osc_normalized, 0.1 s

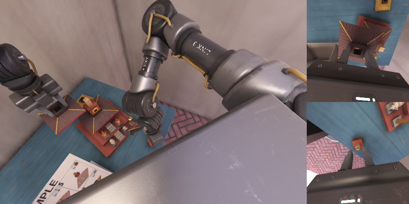R 285 -110 102, 0 0 -100, 100 4 0, 30. L 476 165 296, 0 0 -100, 41 -91 0, 42. Base. Camera 112 -31 717, 47 -24 -85, -46 -89 0

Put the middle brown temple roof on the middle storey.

[0.000, 0.000, 0.000, 0.000, 0.000, 0.000, 0.46, 0.008, -0.020, -0.002, 0.000, 0.000, 0.000, 0.42, 0.000, 0.000, 0.000]
